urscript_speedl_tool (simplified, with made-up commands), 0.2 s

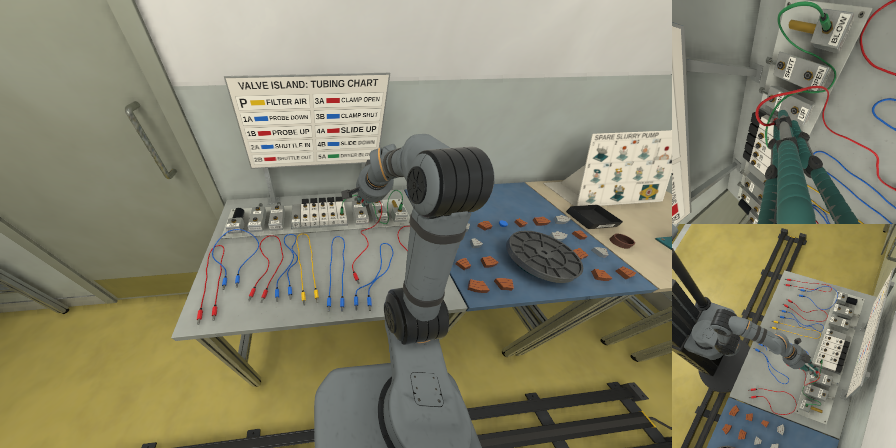R 103 508 654, -6 82 58, 90 29 -32, 14. Base. Head -5 44. Camera 632, 0 69 72, 100 0 0

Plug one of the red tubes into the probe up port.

speedl(in_tool([-0.021, 0.013, 0.074, 0.04, 0.00, 0.02]), a=5)
rq_move(254)
set_base([0.000, 0.000, 0.00])
set_head([0.00, 0.00])
